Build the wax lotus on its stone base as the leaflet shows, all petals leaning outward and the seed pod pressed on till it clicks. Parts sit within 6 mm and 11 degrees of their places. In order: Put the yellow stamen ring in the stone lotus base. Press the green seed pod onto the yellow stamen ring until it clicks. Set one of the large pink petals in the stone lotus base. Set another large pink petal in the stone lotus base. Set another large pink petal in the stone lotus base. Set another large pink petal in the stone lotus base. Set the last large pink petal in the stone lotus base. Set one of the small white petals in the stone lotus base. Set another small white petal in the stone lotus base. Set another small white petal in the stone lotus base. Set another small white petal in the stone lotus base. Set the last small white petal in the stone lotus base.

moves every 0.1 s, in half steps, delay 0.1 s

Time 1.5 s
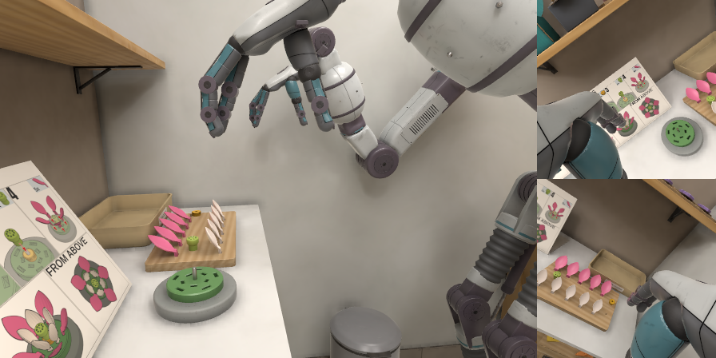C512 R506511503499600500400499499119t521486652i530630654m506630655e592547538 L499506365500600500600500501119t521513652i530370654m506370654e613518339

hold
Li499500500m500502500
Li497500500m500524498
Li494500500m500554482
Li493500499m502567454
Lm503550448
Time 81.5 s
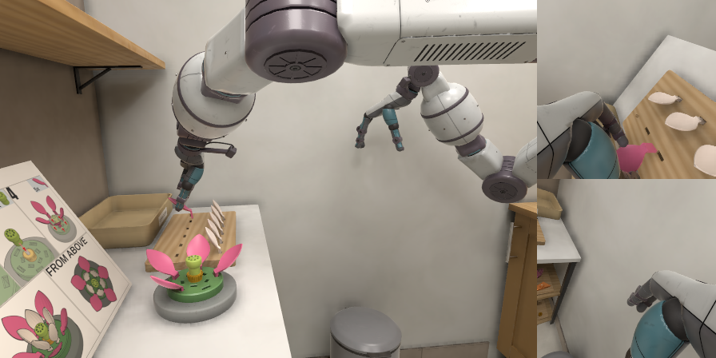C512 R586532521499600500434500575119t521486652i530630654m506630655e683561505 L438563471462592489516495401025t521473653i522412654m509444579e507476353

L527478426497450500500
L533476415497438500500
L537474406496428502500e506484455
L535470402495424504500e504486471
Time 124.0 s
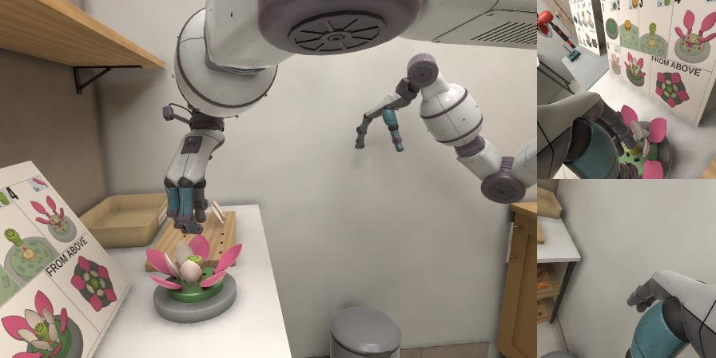C512 R586532522500600500434500575119t521486652i530630654m506630655e683561506 L462553408506598517525482595020t521462653i534422654m509422654e511475320

L492506618510572497500
L490506622511574496500
L489508623511574496500e491498563
L489508623509574494500e492498571
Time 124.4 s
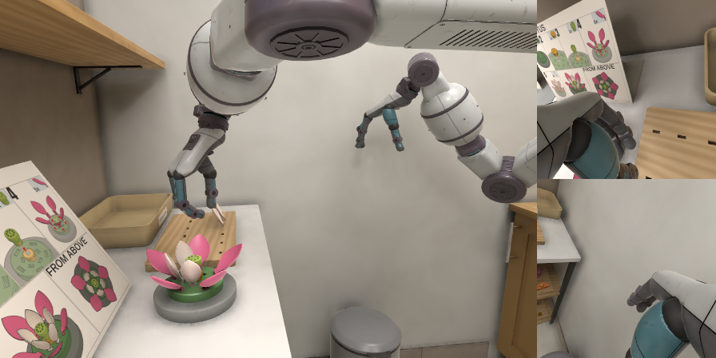C512 R586532521500600500434499575119t521486652i530630654m506630655e683561506 L461554434521596516569474567020t521462653i534422654m509422654e508474335

L490506624509568494500e495500578
L491508623508562493500
L492508618506554495500
L493514611504542498500
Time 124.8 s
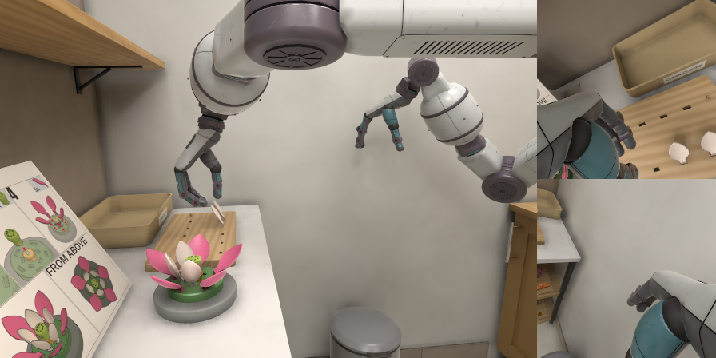C512 R586532521500600500434499575119t521486652i530630654m506630655e683561506 L459556463534594505592466520020t521462653i534422654m509422654e507475359

L494522582503524500500
L496528549503510500500
L497518520e503504520
L499506504503500502500
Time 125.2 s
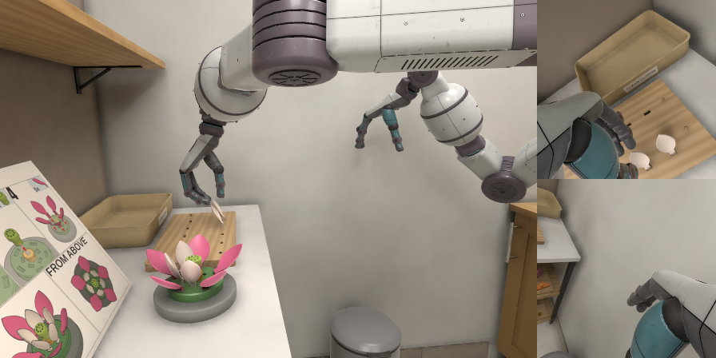C512 R586532521500600500434500575119t521486652i530630654m506630655e683561506 L459560476536593501593464509020t521462653i534422654m509422654e508478370

hold
hold
L498520499
L496540499498500499500
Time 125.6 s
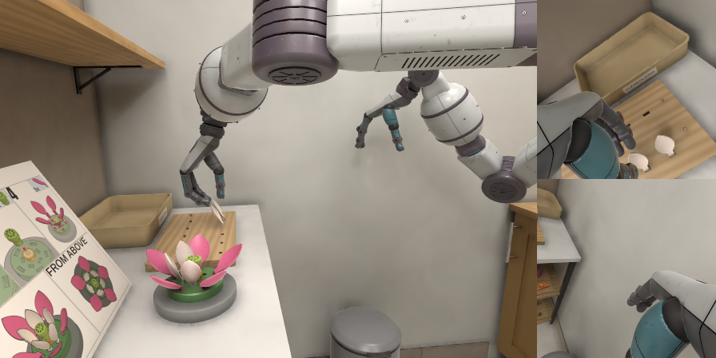C512 R586532521499600500434499575119t521486652i530630654m506630655e683561506 L458561476535594503593465509020t521462653i534422654m509422654e508478371

L496544499
L499532502
L503516500
L501504498
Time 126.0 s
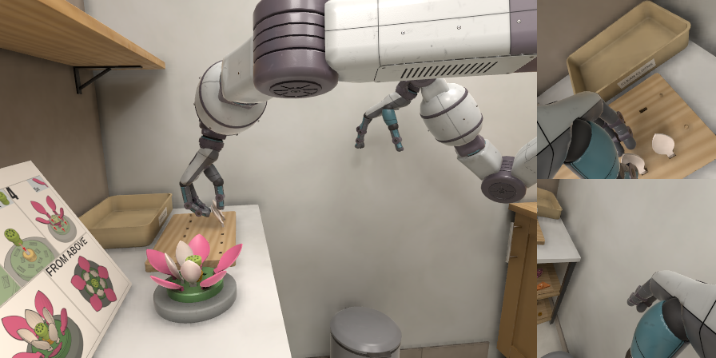C512 R586532521500600500434500575119t521486652i530630654m506630655e683561506 L458569476535594502593465509020t521462653i534422654m509422654e508482372

L500498500
hold
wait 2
Lt500496500i500503500m500502500
Lt500495500i500505500m500504500
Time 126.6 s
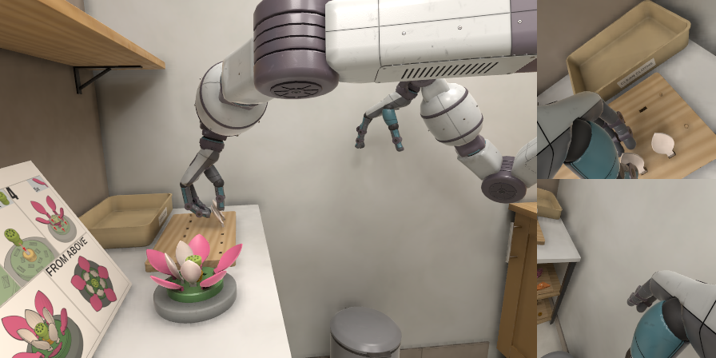C512 R586532521500600500434500575119t521486652i530630654m506630655e683561506 L458569476535594502593465509020t521462653i534422654m509422654e508482372

Lt500495500
Lt500496500i499505500m500504500
Lt500496500i499505500m500504500
Lt500496500i500505500m500504500
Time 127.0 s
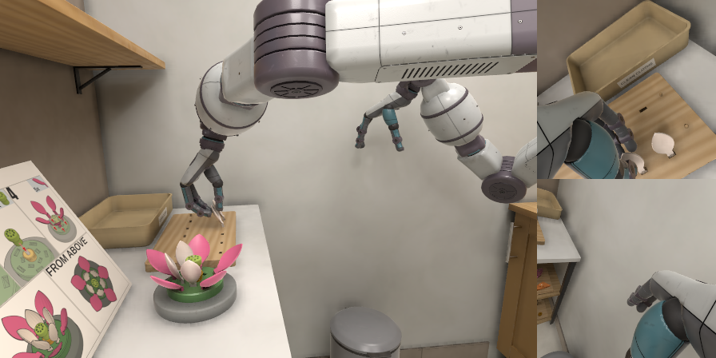C512 R586532521500600500434500575119t521486652i530630654m506630655e683561506 L458569476535594502593465509009t521457653i534428655m509427654e508482372

Lt500496500i500505500m500504500
Lt500496500i500505500m500504500
Lt500496500m500504500
Lt500501500i500500499m500504501
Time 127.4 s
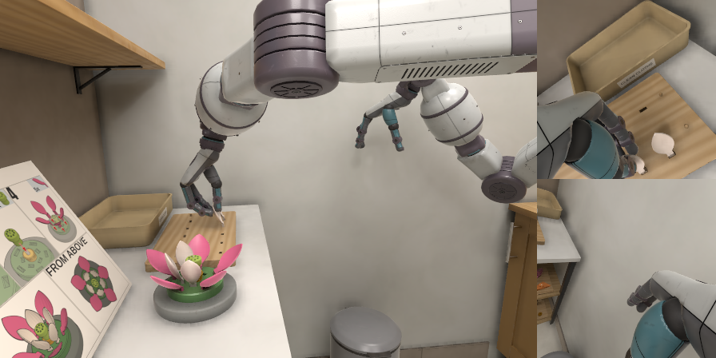C512 R586532521500600500434500575119t521486652i530630654m506630655e683561506 L458569476535594502593465509001t521453653i534433655m509432654e508482372

Lt500496499i499503499m499500500
Lt501491497i499505498m499502498
Lt501488496i499506498
Lt501490497m500503498
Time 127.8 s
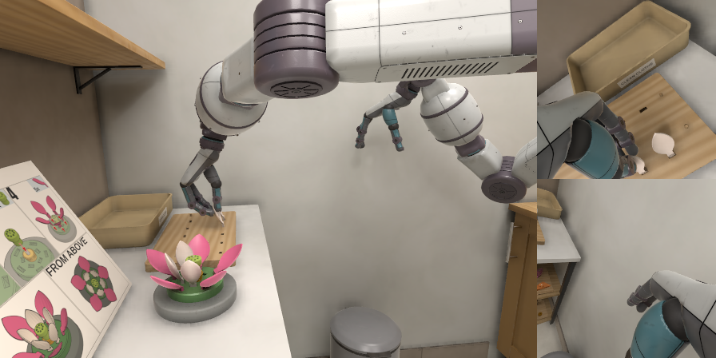C512 R586532521500600500434500575119t521486652i530630654m506630655e683561506 L458569476535594502593465509000t521453653i534434655m509433654e508482372

L500496500t501490497i499506498
L498488499
L498480499
L498474499
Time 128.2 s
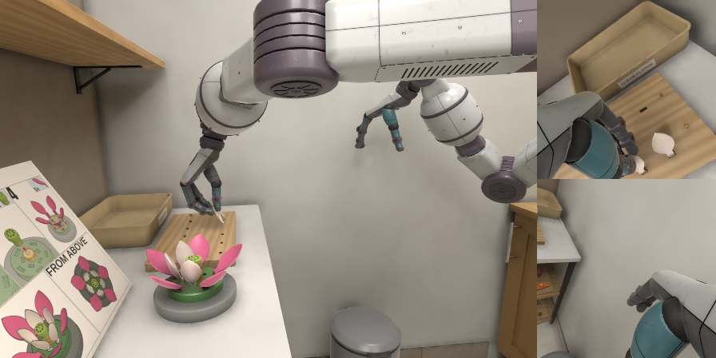C512 R586532521500600500434500575119t521486652i530630654m506630655e683561506 L458568476535594502593465509000t521451653i534434655m509433653e508482372

L500480500
L500492500
hold
hold
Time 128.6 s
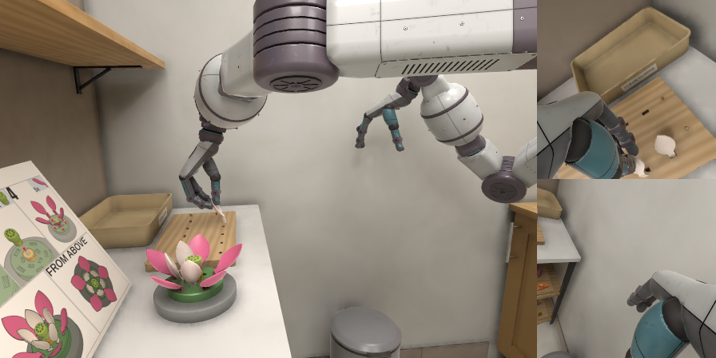C512 R586532521499600500434500575119t521486652i530630654m506630655e683561506 L458564475535594502593465509000t521451653i534434655m509433654e508480371

hold
L503476482500506500500e497480478
L506452462499514502500
L510446436502538504500i498506498m500504499
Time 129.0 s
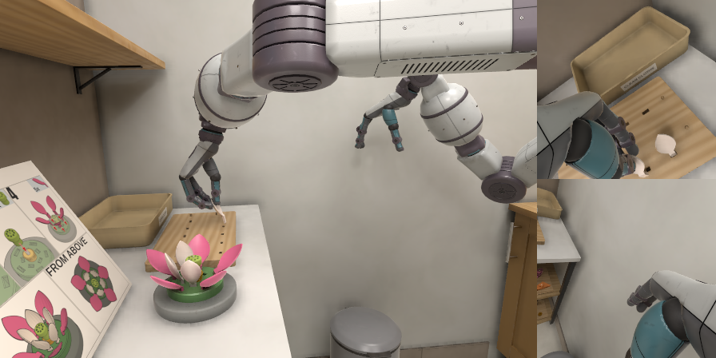C512 R586532521500600500434500575119t521486652i530630654m506630655e683561506 L458561473535594501594465506000t521451653i534434655m509433654e507477366

L516460417502562504500t502489496i498507497m500504498
L514470413501572506500t501490497i498506498e499488383
L514478423501574506500t502489496i498507497e504490396
L515482432504576505500t502488496m499505498e509498400
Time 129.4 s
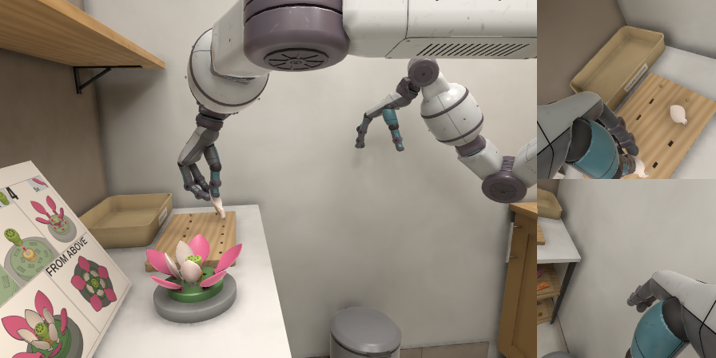C512 R586532521499600500434500575119t521486652i530630654m506630655e683561506 L461553455527595487588470464000t521451653i534435655m509433654e507474342

L516482435505576504500t502487496i498508497e513506405
L514482433506576502500e515506416
L514486431506576502500
L513486432506576502500
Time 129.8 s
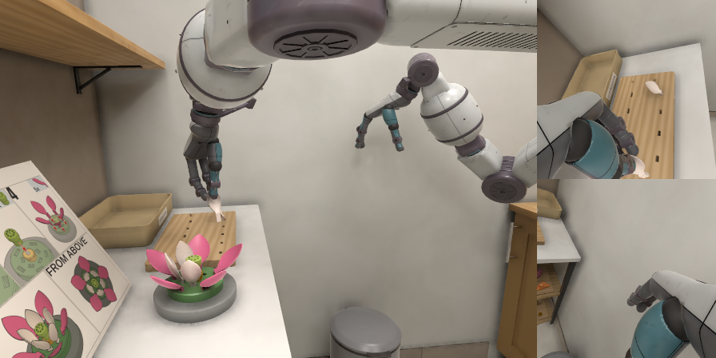C512 R586532521499600500434500575119t521486652i530630654m506630655e683561505 L463549443515597478560474425000t521451653i534435655m509433654e509475327

L514486431506574499500
L513482428507574498500
L514484421507576498500
L516486410507576498500
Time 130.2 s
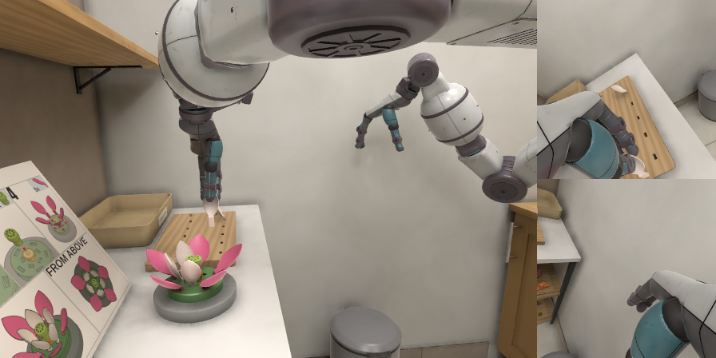C512 R586532521499600500434500575119t521486652i530630654m506630655e683561505 L466546428500598479510479403000t521451653i534435655m509433654e513477312

L517494403505570496500
L509526417502546497500
L502560440501522496500
L496568462e506506485
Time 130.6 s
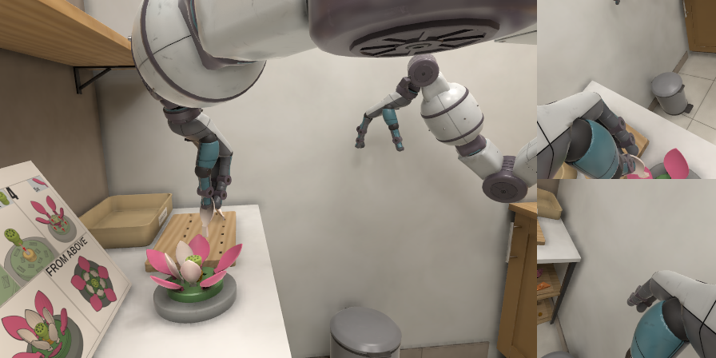C512 R586532521499600500434499575119t521486652i530630654m506630655e683561505 L469546409491598485464483408000t521451653i534435655m509433654e519479300

L491554478t502492497i498506498m500503499
L493528490
hold
Lt502491497
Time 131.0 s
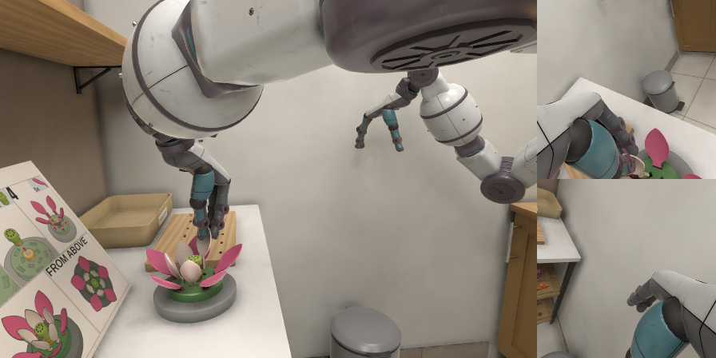C512 R586532521500600500434500575119t521486652i530630654m506630655e682561506 L467558403492599485461484410000t521451653i534435655m509433654e519481298

L500500500
L500502500
L500504500503502500500
L500506500506502499500
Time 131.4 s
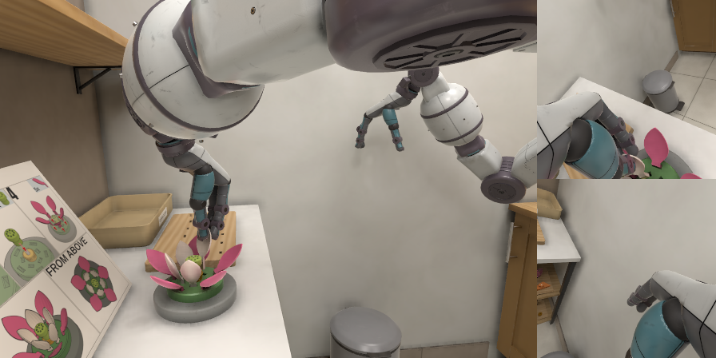C512 R586532521500600500434500575119t521486652i530630654m506630655e682561506 L468558403492599485461483410000t521452653i534435655m509433654e519481298

L501510498
L501512498
L500510500
L499506502
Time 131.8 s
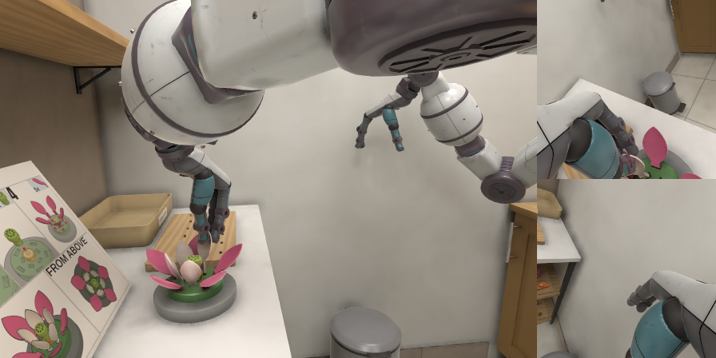C512 R586532521500600500434500575119t521486652i530630654m506630655e682561506 L468560403493599488460486409000t521452653i534435655m509433654e520481297

L500504500
L500504500
L500504500
L500504500
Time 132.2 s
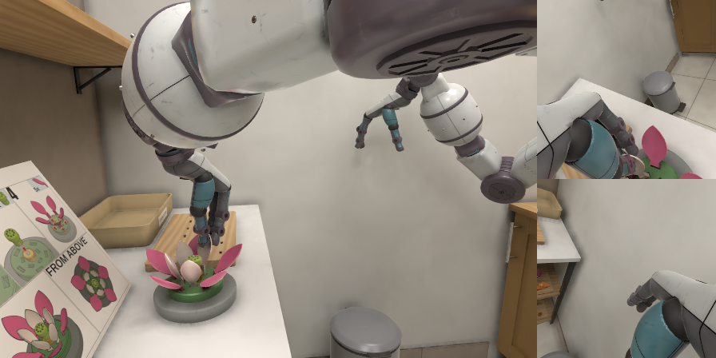C512 R586532521500600500434500575119t521486652i530630654m506630655e682561506 L468561403493599488460486409000t521452653i534435655m509433654e520482298

L500506500
L500510500
L500510500
L500510500
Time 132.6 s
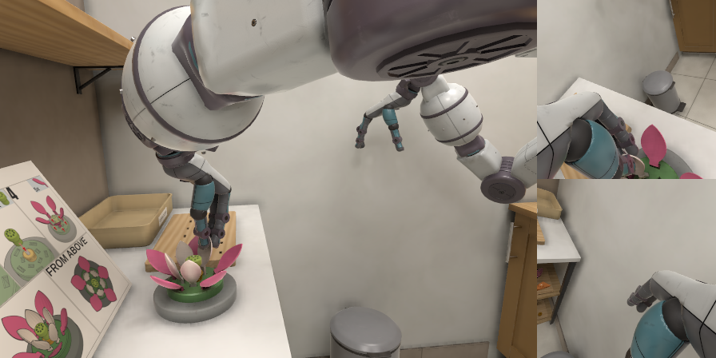C512 R586532521500600500434500575119t521486652i530630654m506630655e682561506 L468562403493599488460486410000t521452653i534435655m509433654e519482298

L500510500
L500510500
hold
Lt502490497
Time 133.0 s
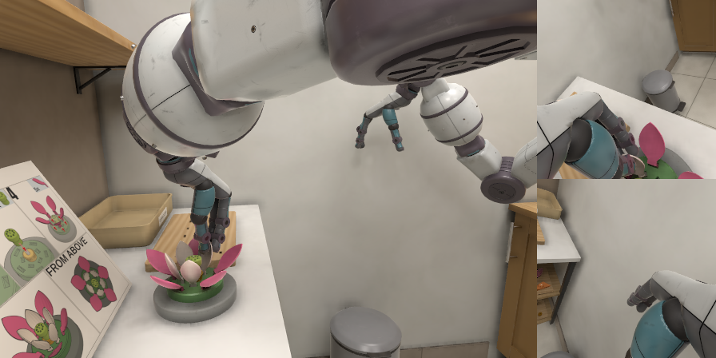C512 R586532521500600500434500575119t521486652i530630654m506630655e682561506 L468565403493599488460486409000t521451653i534435655m509433654e519482298

Lt502491498
hold
Lt502492498i499505498
Lt501497499i500502499m500501499
Lt500500499i500499500m500499500
Lt500501500
Lt500501500i499499500m500499500
Lt500501500m500499500
Lt500503500i500497500m500497500
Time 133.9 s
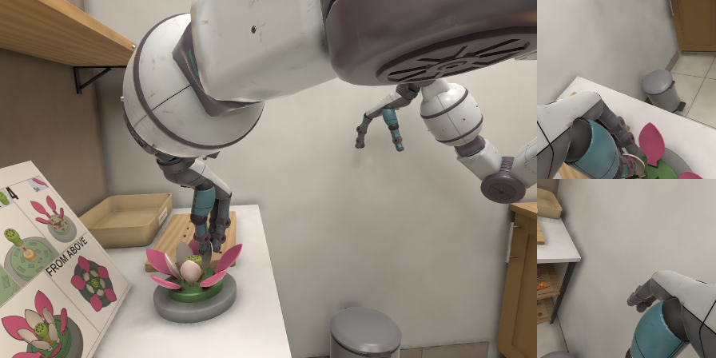C512 R586532521500600500434500575119t521486652i530630654m506630655e682561506 L468565403493599488460486409000t521453653i534433655m509432654e519482298

Lt500507499i500492499m500493500
Lt500507500i500492500
Lt500504500m500496500
Lt500500501i500498501
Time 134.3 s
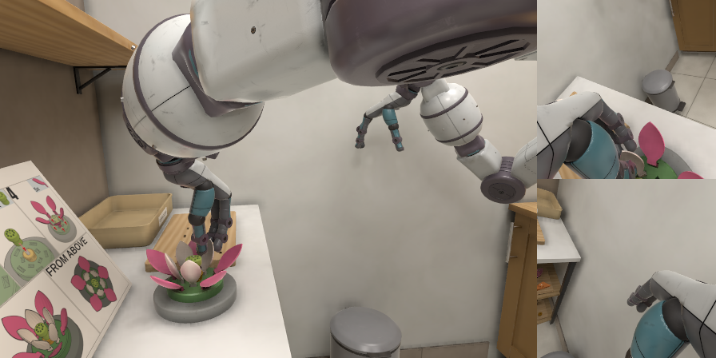C512 R586532521500600500434500575119t521486652i530630654m506630655e682561506 L468565403493599488460486409014t521459653i533426655m509425654e519482298

hold
hold
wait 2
L504470508t500502500i500498500m500498501
L507444525500498500500t500504500i500497500m500497501
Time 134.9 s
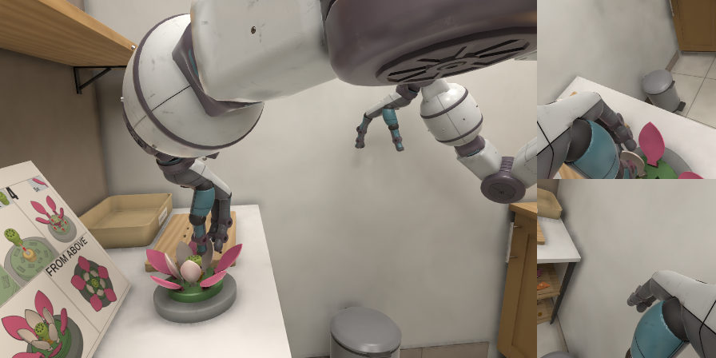C512 R586532521500600500434500575119t521486652i530630654m506630655e682561506 L468565403493599488460486409013t521459654i533425655m509425654e519482298

L499450559497482500500i500497499
L490472592494462501500m500498500e475488554
L485488608494444501500e473486564
L484498610494432501500e473488570
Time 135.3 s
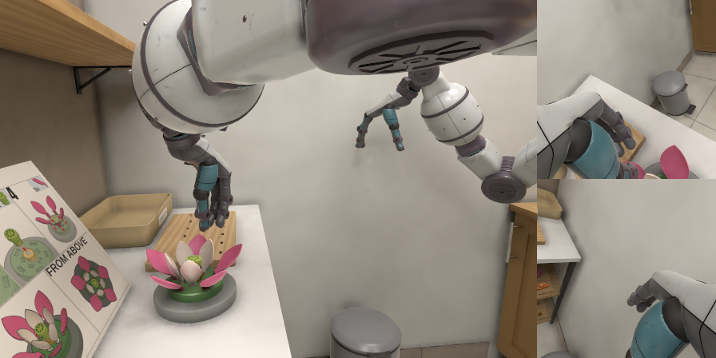C512 R586532521500600500434499575119t521486652i530630654m506630655e682561506 L468555414494599485473484405020t521462654i533422654m509422655e516480304

L485502598494428501500e475490571
L486502589494426501500e477490572
L487504585494426501500e479486576
L485502584493426500500
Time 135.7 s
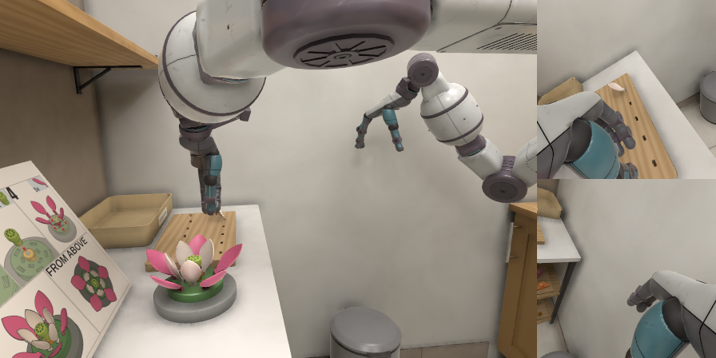C512 R586532521500600500434500575119t521486652i530630654m506630655e683561505 L465555436505598479525478406020t521462654i533421654m509422655e511478320

L484502583494426498500
L485504581495426496500
L485504581495426496500e491490600
L485502581495426496500e495488608
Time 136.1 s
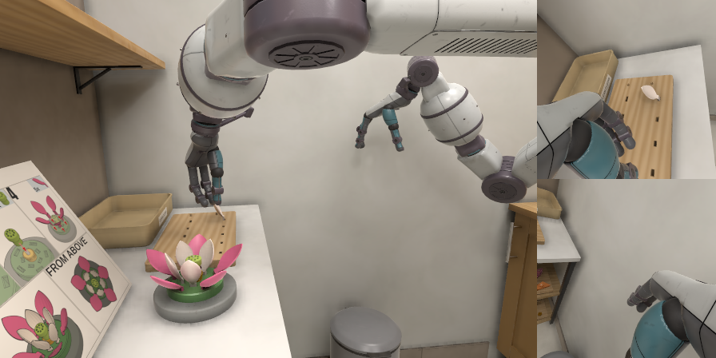C512 R586532521500600500434500575119t521486652i530630654m506630655e683561506 L462555454521596481570472434020t521462654i533421654m509422655e507476340

L486504587497426498500e499494619
L486504594497428498500e507500625
L485508598498434496500e515504635
L484512595498444496500
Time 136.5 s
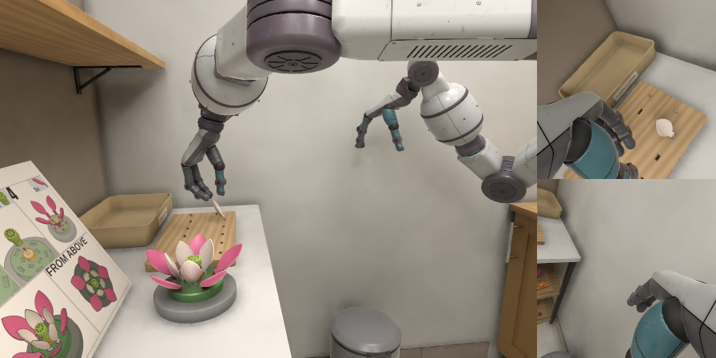C512 R586532521500600500434499575119t521486652i530630654m506630655e683561506 L459556473532594493593467482021t521462654i533421654m509422655e507475365

L488520573498464499500
L494528545
L497518520500496503500
hold
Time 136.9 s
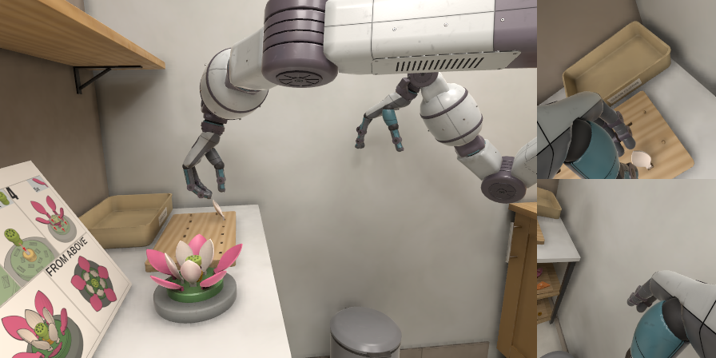C512 R586532522500600500434500575119t521486652i530630654m506630655e683561506 L457560490535594502593465508021t521462654i533421654m509422655e512478387

hold
hold
L497520500
L496538499498498499500
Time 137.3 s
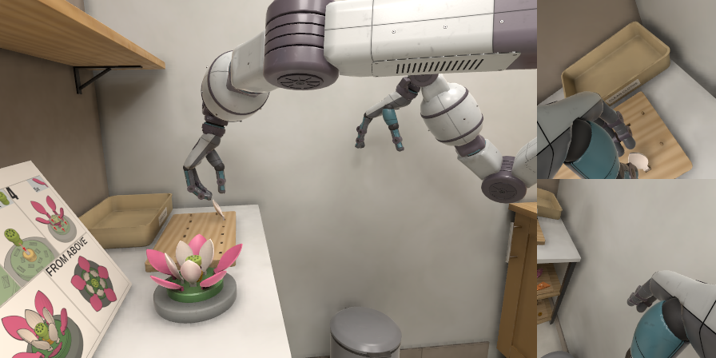C512 R586532521500600500434499575119t521486652i530630654m506630655e683561506 L457560490534594502593465509021t521462654i533421654m509422655e512478387

L498544499
L500532500
L501518498
hold
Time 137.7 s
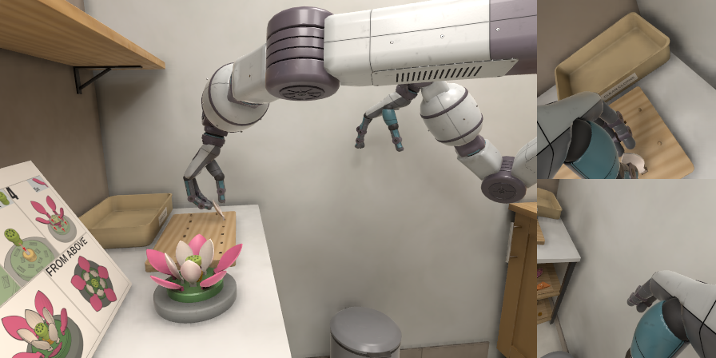C512 R586532521500600500434500575119t521486652i530630654m506630655e683561506 L457569490535594502593465510021t521462654i533421654m509422655e512483389

hold
hold
Lt501497500m500502500
Lt501493500i500504501m500505500
Lm500505500
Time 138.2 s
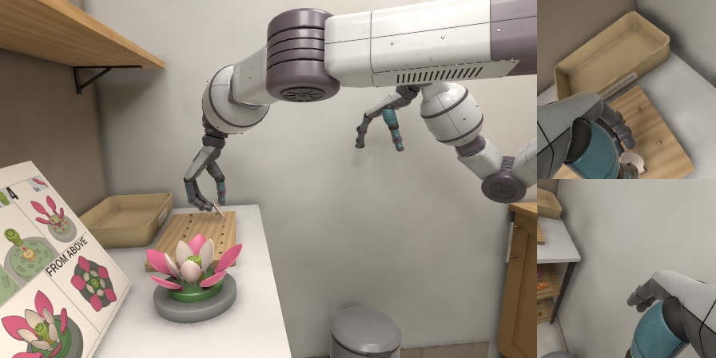C512 R586532521500600500434500575119t521486652i530630654m506630655e683561506 L457569490535594502593465510020t521462654i533421654m509422655e512483389

Lt500494500i500505500m500505500
Lt500495500i500506500m500505500
Lt500495500i500507500m500505500
Lt500495500i500506500m500506500
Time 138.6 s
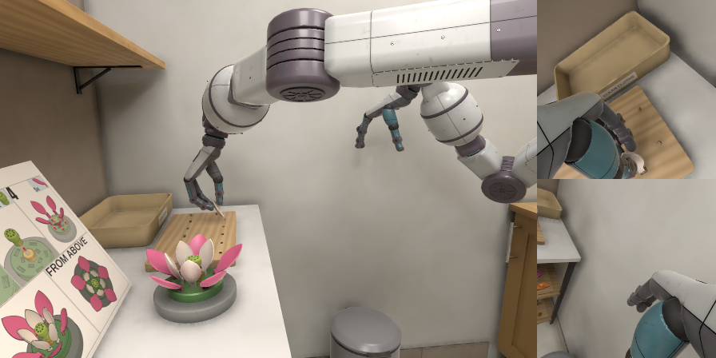C512 R586532521500600500434500575119t521486652i530630654m506630655e683561506 L457569490535594502593465510005t522454654i534428655m509429655e512483389

Lt500495499i500507499m500506499
Lt500495498i499503499m500502499
Lt501490496i499505498m499503498
L500500500t501485494i498506497m499505496
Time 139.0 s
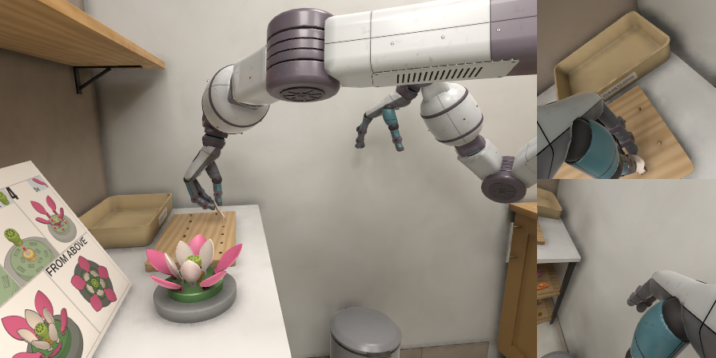C512 R586532521500600500434500575119t521486652i530630654m506630655e683561506 L457569490535594502593465510000t522452654i534433655m509433655e512483389

L498492499
L498484499i499507497m500506497
L500476500e499482502
L500476500
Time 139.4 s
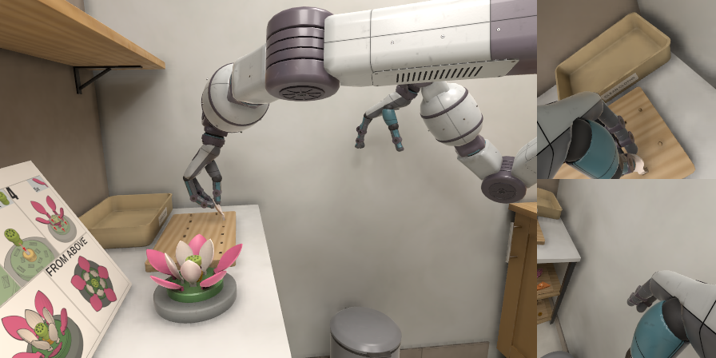C512 R586532521500600500434500575119t521486652i530630654m506630655e683561506 L456567490535594502593465510000t521450652i534432655m509432654e512482389

L500482500
hold
hold
hold
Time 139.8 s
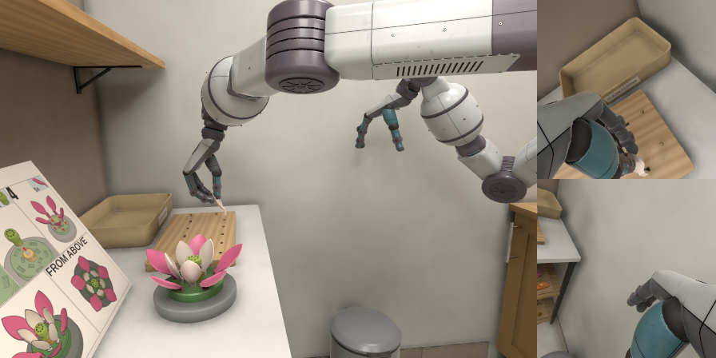C512 R586532521500600500434500575119t521486652i530630654m506630655e683561506 L457564490535594502593465510000t522450652i534433654m509432654e512480388

L506486472500512500500
L511474441499528502500
L515468419500550503500
L520472413502568504500e479480377
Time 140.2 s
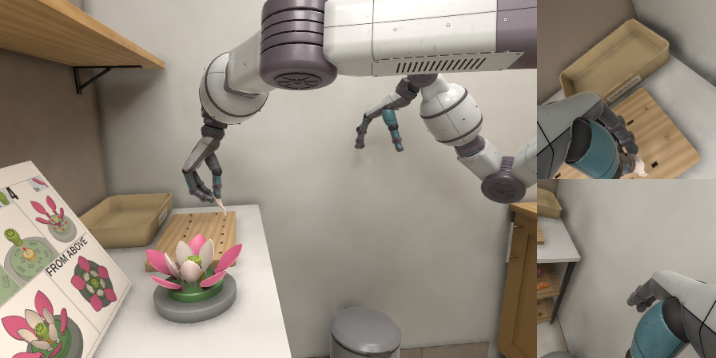C512 R586532521499600500434500575119t521486652i530630654m506630655e683561506 L458560482534594496594466496000t522450652i534433654m509432654e508477373

L519478414502576504500e487484376
L519480424502578501500e494496391
L517482433502580501500e500498403
L516484435503580502500
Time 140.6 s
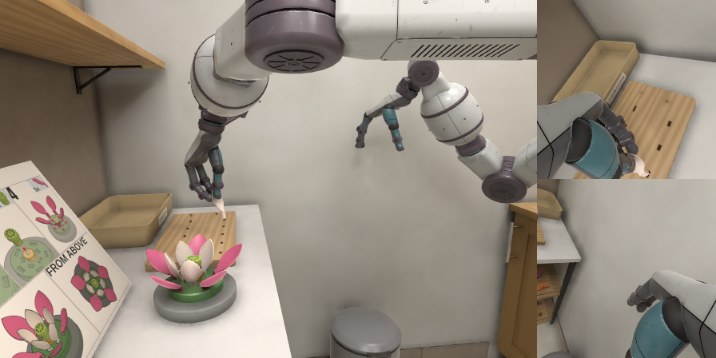C512 R586532521499600500434500575119t521486652i530630654m506630655e683561506 L462555463523595480578470445000t522450652i534433654m509432654e507475349

L517482436504578501500
L517486436504578498500t502488496m499507497
L513484438504578498500e508508439
L513486438506578499500e509502444
